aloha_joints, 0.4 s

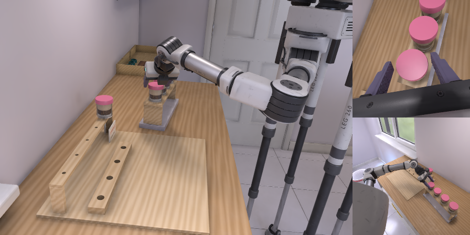R joints -37 85 82 112 67 61 36, 635 -299 173, -19 -68 -70, -96 27 0, 70. Torso joints 677. Base. Camera 1143 601 515, -51 -75 -42, -84 53 7
[-0.641, 1.486, 1.426, 1.949, 1.163, 1.068, 0.624, 0.63, 0.677, 0.000, 0.000, 0.000]

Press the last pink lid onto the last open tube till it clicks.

[-0.645, 1.611, 1.320, 1.977, 1.084, 1.149, 0.534, 1.00, 0.678, 0.000, 0.000, 0.000]
